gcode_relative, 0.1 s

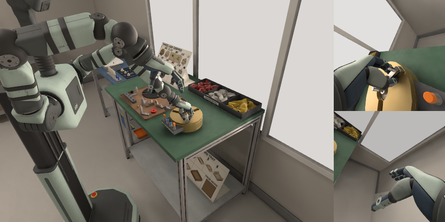R 525 -251 458, 0 0 -100, 100 0 0, 81, tips 13 -10 103, 18 89 104, 3 89 105, -11 90 102. L 637 99 89, 9 -1 -100, -100 3 -9, 15, tips 12 -24 104, 20 -52 105, 5 -53 105, -8 -36 46. Base. Camera 515 -851 762, 1 84 -54, 100 -6 -7

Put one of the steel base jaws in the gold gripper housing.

T2 G91 G1 X0.5 Y-0.1 Z-0.6 A0.0 B1.1 C0.0 S0.4
